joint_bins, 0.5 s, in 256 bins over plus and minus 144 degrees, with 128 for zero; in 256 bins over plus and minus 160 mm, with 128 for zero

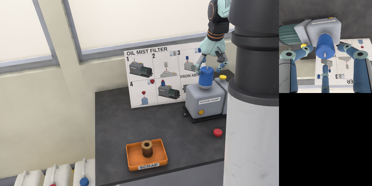R joints 13 12 91 3 51 -62, 527 -120 993, 25 -6 -97, 66 74 13, 75, tips 0 -46 146, 40 22 147, -39 22 147. Torso joints 164. Base. Camera -129 333 1408, 80 -18 -57, -28 -96 -8

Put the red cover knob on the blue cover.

129 120 134 128 134 116 136 128 128 128 128 128 128 128 128 128 128 128 128 128
